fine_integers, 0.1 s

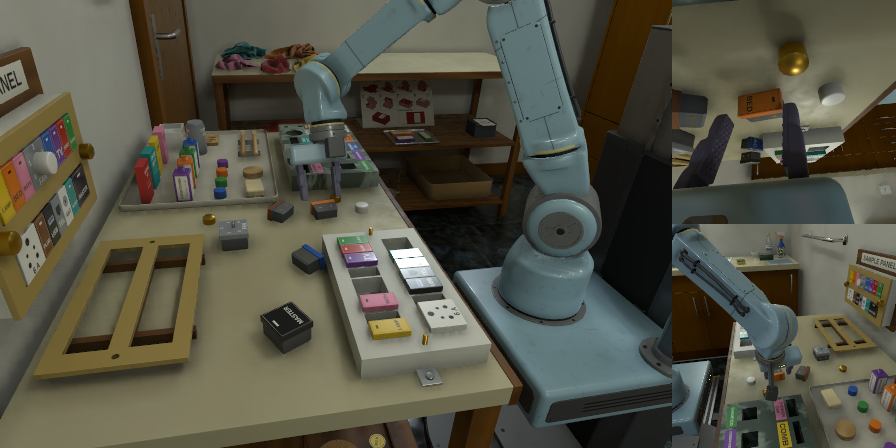R 430 -148 38, -6 36 -93, -99 -15 0, 51. Camera 576 600 388, -17 -86 -48, -98 19 2
42995,-14808,3831,-21783,18639,4135,5070

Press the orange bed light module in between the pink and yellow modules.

43002,-14815,2375,-21856,18561,4144,5070
